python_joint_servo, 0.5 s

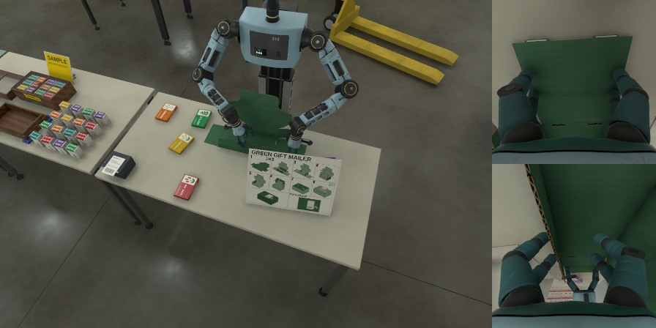R joints 36 27 -58 92 60 -75 -130, 436 -33 872, -2 39 -92, -100 1 3, 60, tips 19 -42 132, 19 34 131, -19 34 131, -19 -36 131. L joints 30 47 -61 100 50 -78 -139, 405 224 814, 0 0 -100, 100 -9 0, 112, tips 19 64 131, 19 -64 131, -19 -64 131, -19 64 131. Torso joints 794. Base. Camera 1423 316 2190, -52 -20 -83, -29 96 -4
right.servo_j([0.630, 0.477, -1.007, 1.613, 1.052, -1.311, -2.277])
right.gripper.move(0.060)
right.move_thumb(0.019, -0.042, 0.132)
right.move_index(0.019, 0.034, 0.131)
right.move_middle(-0.019, 0.034, 0.131)
right.move_ring(-0.019, -0.036, 0.131)
left.servo_j([0.532, 0.827, -1.056, 1.737, 0.880, -1.367, -2.434])
left.gripper.move(0.112)
left.move_thumb(0.019, 0.064, 0.131)
left.move_index(0.019, -0.064, 0.131)
left.move_middle(-0.019, -0.064, 0.131)
left.move_ring(-0.019, 0.064, 0.131)
torso.move(0.794)
base.move(0.000, 0.000, 0.000)

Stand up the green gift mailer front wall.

right.servo_j([0.798, 0.339, -1.106, 1.405, 0.929, -1.462, -2.247])
right.gripper.move(0.053)
right.move_thumb(0.018, -0.038, 0.131)
right.move_index(0.019, 0.031, 0.131)
right.move_middle(-0.019, 0.031, 0.131)
right.move_ring(-0.019, -0.031, 0.131)
left.servo_j([0.525, 0.816, -1.062, 1.710, 0.871, -1.350, -2.433])
left.gripper.move(0.097)
left.move_thumb(0.020, 0.062, 0.131)
left.move_index(0.019, -0.062, 0.132)
left.move_middle(-0.019, -0.058, 0.134)
